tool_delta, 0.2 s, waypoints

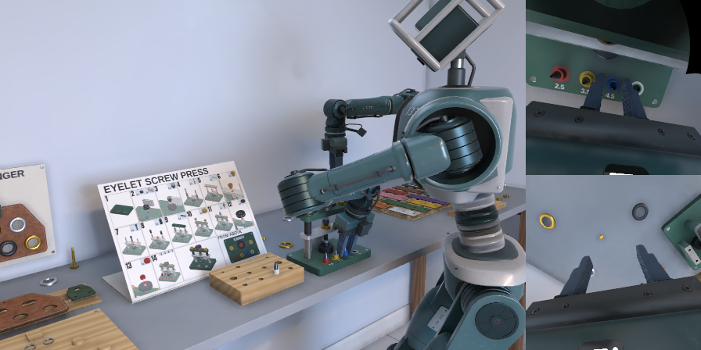R 231 345 1530, 1 100 0, 10 0 -99, 67. L 215 505 1252, -20 95 26, 78 0 62, 27. Base. Camera 540, -1 22 98, 100 3 0

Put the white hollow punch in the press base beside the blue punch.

R500500500 L506500483500500500500 B500500500
